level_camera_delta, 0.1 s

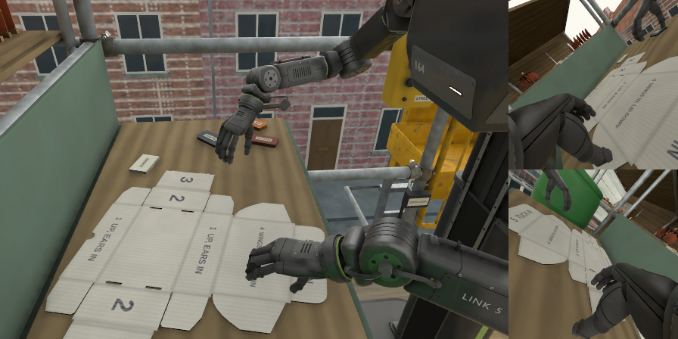R -35 472 772, -10 98 -15, -56 -18 -81, 63, tips 13 1 105, 18 77 105, 3 77 106, -11 78 102, -23 78 90. L 43 473 394, -32 94 13, 87 34 -35, 57, tips 13 -6 105, 18 -75 106, 3 -77 105, -10 -78 102, -24 -79 90. Base. Camera 559, 1 56 83, 100 -1 0

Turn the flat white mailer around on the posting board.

R490500430494516507501t500500500i500500500m500500500r500500500l500501500 L500500500500500500506t500504499i500498499m500499500r500500500l500500500 B500500500
